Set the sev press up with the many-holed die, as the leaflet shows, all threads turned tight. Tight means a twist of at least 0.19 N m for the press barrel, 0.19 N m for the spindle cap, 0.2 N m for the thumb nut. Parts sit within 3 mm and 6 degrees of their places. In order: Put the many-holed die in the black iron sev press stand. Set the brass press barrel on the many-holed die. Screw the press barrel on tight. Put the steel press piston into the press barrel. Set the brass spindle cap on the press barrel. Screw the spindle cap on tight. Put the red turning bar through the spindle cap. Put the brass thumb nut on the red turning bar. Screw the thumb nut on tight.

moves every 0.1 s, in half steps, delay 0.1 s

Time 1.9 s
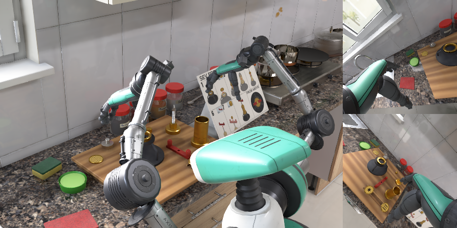C528 R554661599500600501413500549096t515488623i521606624m504606625r487607622l472604602e629672566 L473652523500600499587499451096t515512623i521394624m504394625r487393622l472396602e484638434

hold
Rm500498500
Ri498500500m500481499r500489501l500498501
Ri496500500m500456485r500458494l502476507
Ri495500500m502444462r502436467l506446496
Rm502457456r503447447l507438468
Ri498500500m502481467r502476454l504461454
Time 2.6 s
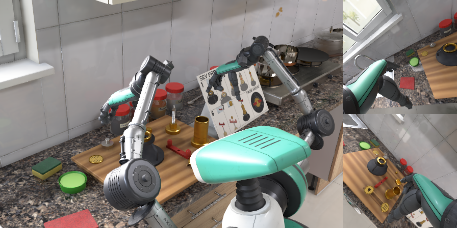C528 R554661599500600501413500549077t515488623i517605624m505554601r488552605l476565606e629672566 L473652523500600499587499451096t515512623i521394624m504394625r487393622l472396602e484638434

Rr501496475l502487462
Rm500499493l500501484
Rm500500496r500500498l501500495
Rr500500498 B503500496
Rl500500498 B509499487
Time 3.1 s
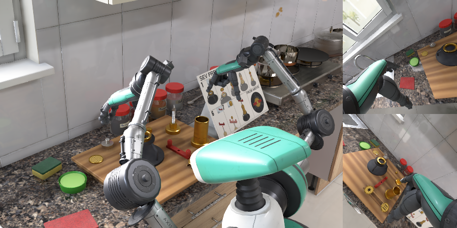C528 R554661599500600501413500549072t515488623i516605624m506544575r490540568l479539561e629672566 L473652523500600499587499451096t515512623i521394624m504394625r487393622l472396602e484638434

B518498474
Rl500500499 B525498463
B531497455
B534496450
B534496449
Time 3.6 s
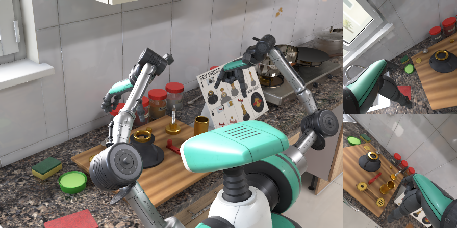C528 R562660608500600501419500559072t515488623i516605624m506544575r490540566l478539560e632672565 L473652543500600499580499440096t515512623i521394624m504394625r487393622l472396602e474638450

B531497453
B527497460
B520498471
L501498496 B511499484
hold
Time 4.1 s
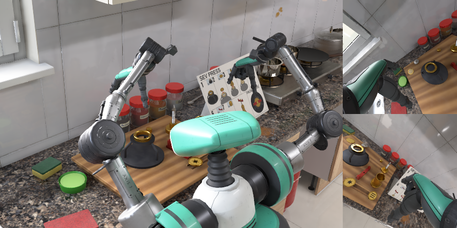C528 R574661618500600500429500570072t515488623i516605624m506544575r490540566l478539560e637672564 L476652566500600499571499429096t515512623i521394624m504394625r487393622l472396602e463638475

hold
R503496495
hold
hold
hold
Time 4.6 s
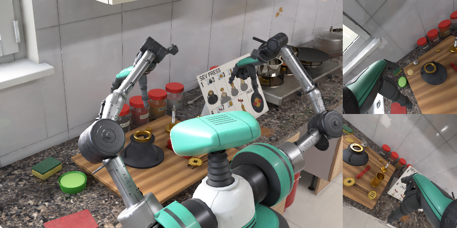C528 R574661617500600500429500570072t515488623i516605624m506544575r490540566l478539560e638672564 L476652566500600499571499429096t515512623i521394624m504394625r487393622l472396602e462638477

hold
hold
E508494
E529478
E553461
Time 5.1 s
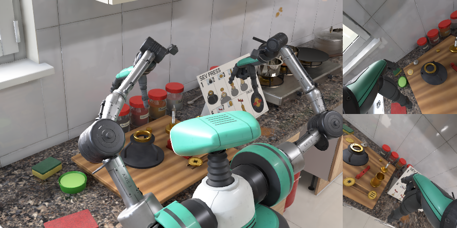C528 R574660617500600500429500570072t515488623i516605624m506544575r490540566l478539560e637672564 L476652566500600499571499429096t515512623i521394624m504394625r487393622l472396602e462638477

E563453
E551462
hold
hold
hold
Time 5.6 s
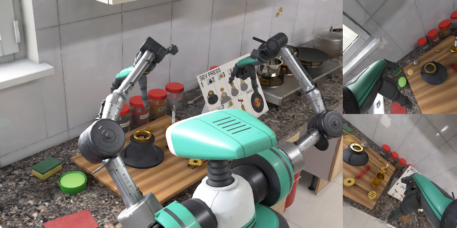C528 R574661617500600500429500570072t515488623i516605624m506544575r490540566l478539560e637672564 L476652566500600499571499429096t515512623i521394624m504394625r487393622l472396602e462638476

hold
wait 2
R493512492500494500500t500501500i500499500 L494494485500502500500
R483528484500488500500t500506502i499494502 L488488468500504500500
R470546472500482500500t500511501i499489501 L478480447500508500500
R456560463500476500500t500514501i500485499 L471474427500512500500
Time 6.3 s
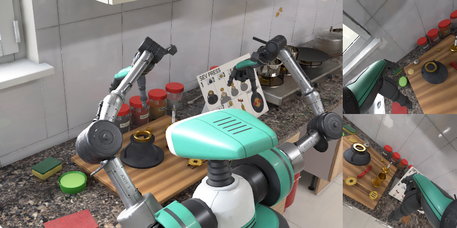C528 R573664616500600500426500567069t515489623i515604624m506544575r490540566l478539560e638675565 L475651563500600499570500428096t515512623i521394624m504394625r487393622l472396602e460638474

R441570454500472500500t500512498i500488496 L464466410500514500500
R428574448500472500500t500509494i500495497 L459460398500514500500e463508417
R415568447499474502500t500504496i500497496 L455460394500516500500e467510414
R402558449499480502500t500504499i500496500m500500499 L455460394500516500500e471516419
R392544455499486502500t500513502i501485496m500500497r500501498l501500498 L457460395498516499500e476520426
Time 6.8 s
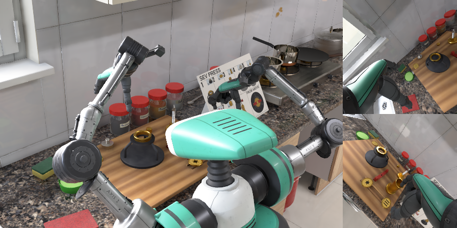C528 R556682604500600501412500548044t515507620i515587622m506544575r490540566l478539560e640679563 L465642539500600500560500420096t515512623i521394624m504394625r487393622l472396602e450640454

R386534459499492502500t502500498i500500498m500499500r500501500l501500500 L459464398498516499500e482520433
R385526465t499498497i500504498 L463468412498514499500
R385520470r500500501l500500501 L469472427500512500500
R383516473500504500500 L478480447500508500500
R378512473500506500500t500499499m500501500 L485486465498504499500
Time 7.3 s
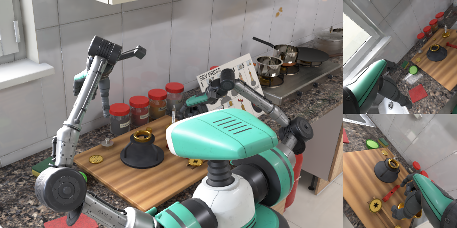C528 R526691594500600500409500542041t515509619i515585619m506543574r490540566l479539560e616693587 L454633514500600501548501412096t515512623i521394624m504394625r487393622l472396602e445646437

R377510475500508500500t500499500 L492492482498502499500
R377512479500508500500 L498496492
R377514484500510500500
R377518488502512501500
R378522491502512501500e399488489
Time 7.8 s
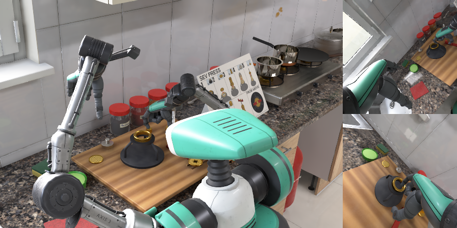C528 R493694588501600499412501548043t515507619i515586619m506544574r490540566l479539560e578698596 L452631509500600500546500411096t515512623i521394624m504394625r487393622l472396602e444647435

R379524493502512501500
R379530496501514503500
R382538500501514503500
R387550503502512501500
R394558507502512501500
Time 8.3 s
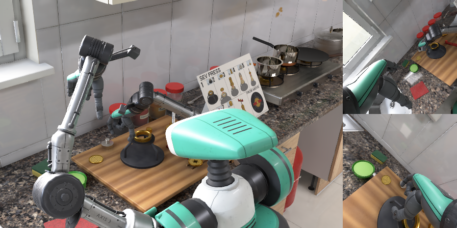C528 R460701587501600499419501558043t515507619i515586619m506544574r490540566l479539560e551695590 L452631509500600500546500411096t515512623i521394624m504394625r487393622l472396602e444646435

R416566509501510503500
R438566510501508503500
R466558509
R485542506501502503500
R497524505
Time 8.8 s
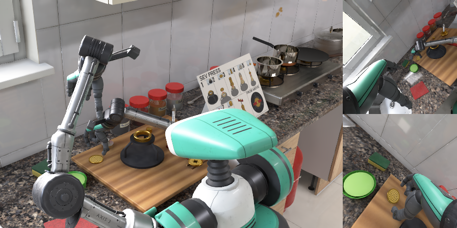C528 R439717588501600500424501565043t515507619i515586619m506544574r490540566l479539560e537698582 L452631509500600500546500411096t515512623i521394624m504394625r487393622l472396602e444646435

R500508504
hold
hold
hold
hold
R501502507
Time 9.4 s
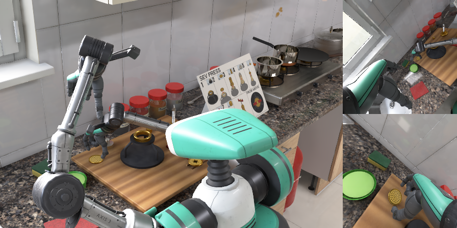C528 R439720589500600500424500565043t515507619i515586619m506544574r490540566l479539560e538700582 L452631509500600500546500411096t515512623i521394624m504394625r487393622l472396602e444646435

R499506515
R498520512e509504505
R500534504
R502532501
R502522501
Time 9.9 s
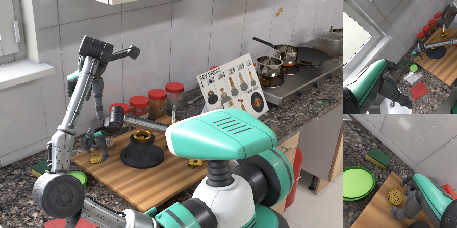C528 R438725591500600500424500565043t515507619i515586619m506544574r490540566l479539560e539701583 L452631509500600500546500411096t515512623i521394624m504394625r487393622l472396602e444647435

R500510500
hold
Rt501500500
hold
R500502500
R501506498
R501508498
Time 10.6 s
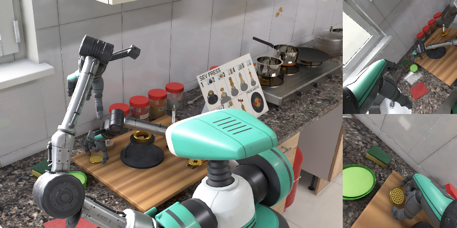C528 R438727591500600500424500565043t514507619i515586619m506544574r490540566l479539560e539703583 L452631509500600500546500411096t515512623i521394624m504394625r487393622l472396602e444647435

Rt502500500
R500510500
R500508500
Rt502502497i500496496
R500510500t501505493i500494493
R500512500t501505492i500494492
R499510502t501505493i501496493
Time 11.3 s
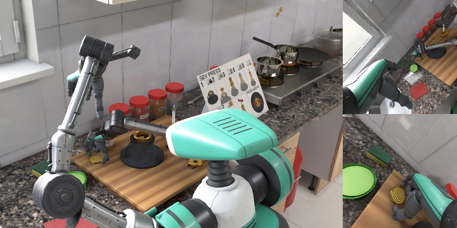C528 R439728591500600500424500565037t515511614i515582614m506544574r490540566l479539560e539703583 L452631509500600500546500411096t515512623i521394624m504394625r487393622l472396602e444647435

R500506500t501504494i501496495
Rt501504496i501496497
R501502498t500500501i500499500
Rt499501503i500497501m500500498r500500499l500500499
R500504500t499502502i500495500m500500497r500500497l500500497
Rt500504499i501495498
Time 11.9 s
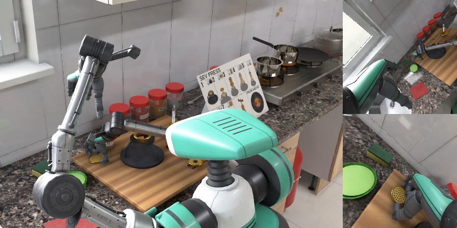C528 R438729591500600500424500565032t516515609i516579609m506544574r490540566l479539559e540704583 L452631509500600500546500411096t515512623i521394624m504394625r487393622l472396602e444647435

Rm500500497r500500497
Rt500504499m500500497r500500497l501501498
Ri500496499m500500497
Rm500500497r500501498l500501498
R501494498
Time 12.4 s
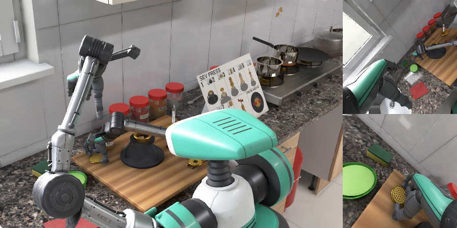C528 R438730591500600500424500565032t515515608i516579608m506544569r490540561l479540555e540704583 L452631509500600500546500411096t515512623i521394624m504394625r487393622l472396602e444647435

R503484499
R508466502500498500500
R516452504500496500500t501505499i501495499r500501499l500500499
R529438505500494500500i501494499m500500498r500501498
R544428508500490500500t501506499l500501498
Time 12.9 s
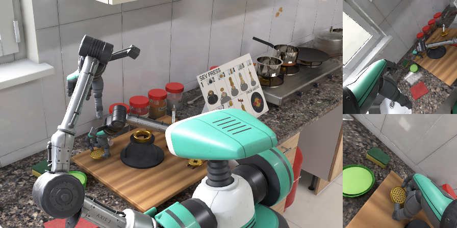C528 R441722591500600500423500563031t516515609i516578608m506544567r490541560l478540554e540702584 L452631509500600500546500411096t515512623i521394624m504394625r487393622l472396602e444647435

R562422511500486500500t500507499i501494498m501500497r500501497
R577422512500480500500
R590426514500478500500m500501498l500501498e571480534
R599438515498478499500
R599456515498480499500
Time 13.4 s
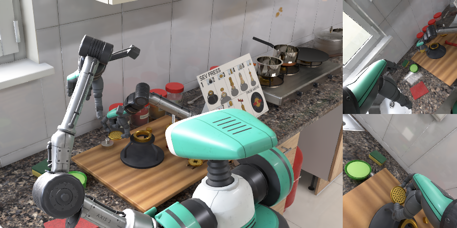C528 R460702594499600501414499550031t516515609i516578608m506545564r490543557l478542552e553697591 L452631509501600500546500411096t515512623i521394624m504394625r487393622l472396602e444647435

R592478515498484499500
R575498513499488497500
R558514511499492497500
R535522507
R517524502498498499500
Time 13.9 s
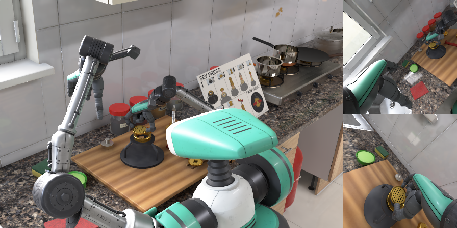C528 R481700597500600501408499540032t516515609i516578608m506545563r490543557l478542551e572699595 L452631509501600500546500411096t515512623i521394624m504394625r487393622l472396602e444647435

hold
R500504500
hold
hold
hold
R503502504
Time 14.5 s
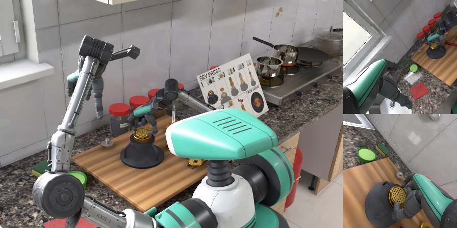C528 R482703597500600500408500539031t516515609i516578608m506545563r490543557l478542551e575701596 L452631509500600500546500411096t515512623i521394624m504394625r487393622l472396602e444647435

R502504508498500499500
R501506510
R501506507498500499500
R501506503
R500506500
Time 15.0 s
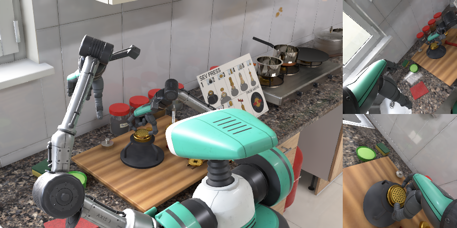C528 R482704599501600499408501539031t516515609i516578608m506545563r490543557l478542551e576701595 L452631509500600500546500411096t515512623i521394624m504394625r487393622l472396602e444647435

R501508498
R501506498
R502504501
R500504500
R500500500
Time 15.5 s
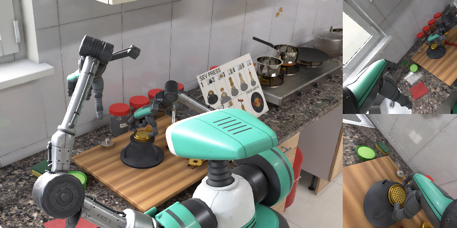C528 R482706599501600499408501539031t516515609i516578608m506545563r490543557l478542551e576702595 L452631509500600500546500411096t515512623i521394624m504394625r487393622l472396602e444646435

hold
hold
hold
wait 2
R502498501i500494499r499501499
Rt500503500i500497500
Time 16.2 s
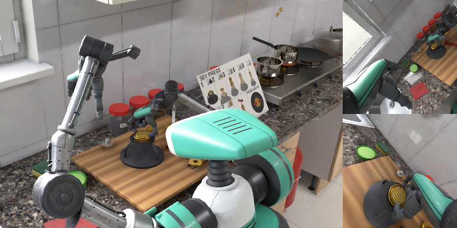C528 R482706599501600499408501539031t516515609i516578608m506545563r490543557l478542551e576702595 L452631509500600500546500411096t515512623i521394624m504394625r487393622l472396602e444647435

R500494500t500499500i500501500r500499500
R500490500t500499502i500501501r501499501
R500486500t500498503i500502502
R500482500t499495508i499506509m500499503r500500502l501499502
R500478500i500504509m500499507r500499504l500499503
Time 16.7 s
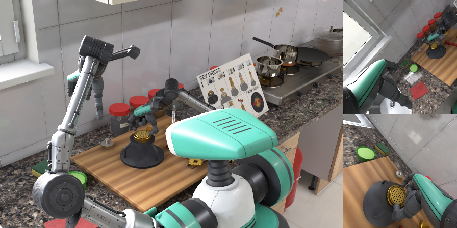C528 R482703599501600499408501539034t516514611i516580610m506545563r491542557l478542551e576701596 L452631509500600500546500411096t515512623i521394624m504394625r487393622l472396602e444647435

R498472499t500496505i500504508m500498508l500499504
R499466497t500498502i500502504m500500507r500497504l501497504
R501462498t500498501m500500504r500498504l501498504
R500466500t500498501m500500503l501499504
R500474500
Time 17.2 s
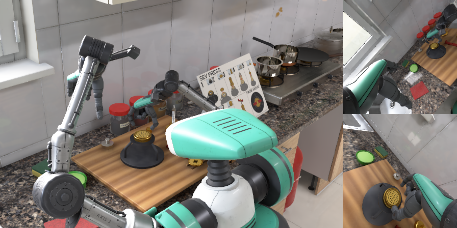C528 R482695599501600499408501539041t515508618i515586620m506544573r491539563l479539557e572697596 L452631509500600500546500411096t515512623i521394624m504394625r487393622l472396602e444647435

Rm500500501r500500502l500500502
hold
hold
R501498498i500501501m500500501
Rt500496503i502506503m499501511
Rt502489505i505513505m499514535r499501501
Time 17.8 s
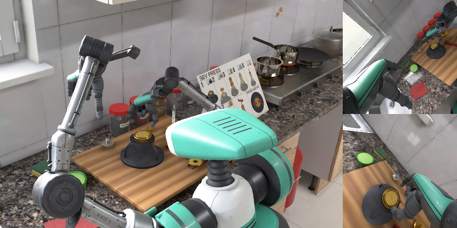C528 R482693599501600499408501539043t515507619i515587620m506543575r491539565l479539559e571696596 L452631509500600500546500411096t515512623i521394624m504394625r487393622l472396602e444647435

Rt500484505i505517504m499537547
Rt500486502i506509502m501558538
Rt501492500i504503501m501545518
Rt499496499i503503500m501528502
Rm501512499
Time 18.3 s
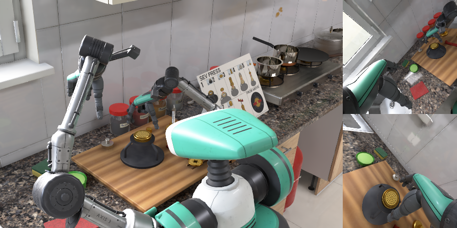C528 R482693599501600499408501539096t516489623i523603625m506597626r490540566l479539559e571696596 L452631509500600500546500411096t515512623i521394624m504394625r487393622l472396602e444647435

hold
hold
R514498508500502500500t500505501i500494500m500492500
R533498515500506500500t500511501i500489500m500488500
R555498525500508500500t500512501i500488500m500488500
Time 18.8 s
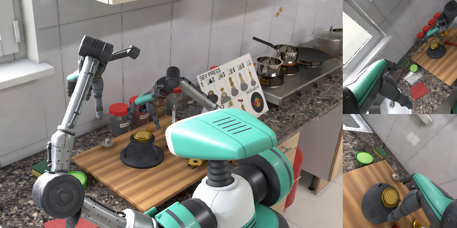C528 R484692600501600499409501540096t515490624i523601626m507602625r490540566l479539559e572696596 L452631509501600500546500411096t515512623i521394624m504394625r487393622l472396602e444647435

R571496532500510500500t500504501i501500500m500499500
R589496541500514500500t500509501i500498501m500497500r500500498l500500499
R602498546500516500500t500504500i500497500m500496500r501500500l501500500
R609498547500516500500t500504500m500497500e603492485
R609498547501516498500t500505500i500495500m500497500r500501498l500500498
